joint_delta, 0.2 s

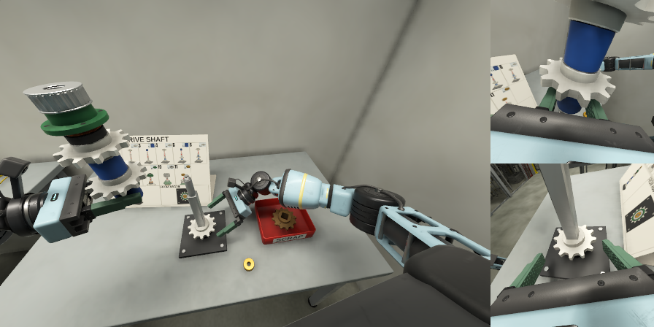R joints 83 30 -78 77 -56 50 -80, 525 -19 811, -9 86 -51, 99 12 2, 110. L joints 82 65 -59 119 -43 31 -59, 474 131 1073, 24 -96 -16, -97 -24 0, 44. Torso joints 418. Base. Head -17 40. Camera 190 -25 1334, 73 -23 -64, -29 -96 0

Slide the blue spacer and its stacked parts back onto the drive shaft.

R577554410620393485648500 L532461470488457480542490 B500500500
